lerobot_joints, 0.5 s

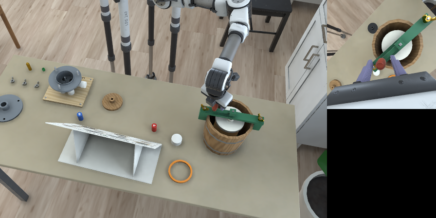R joints -29 107 96 85 78 103 -162, 774 -73 267, -10 29 -95, 95 31 0, 50. Torso joints 675. Base. Camera 1238 -642 1278, -45 31 -84, 51 86 4
{"j1.pos": -28.7, "j2.pos": 106.6, "j3.pos": 95.8, "j4.pos": 85.0, "j5.pos": 78.3, "j6.pos": 103.1, "j7.pos": -162.4, "grip.pos": 45, "t1.pos": 675.5, "forward.pos": 0.0, "left.pos": 0.0, "turn_left.pos": 0.0}

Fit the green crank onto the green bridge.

{"j1.pos": -24.6, "j2.pos": 113.1, "j3.pos": 92.1, "j4.pos": 76.6, "j5.pos": 73.5, "j6.pos": 110.2, "j7.pos": -159.0, "grip.pos": 45, "t1.pos": 675.5, "forward.pos": 0.0, "left.pos": 0.1, "turn_left.pos": 0.0}
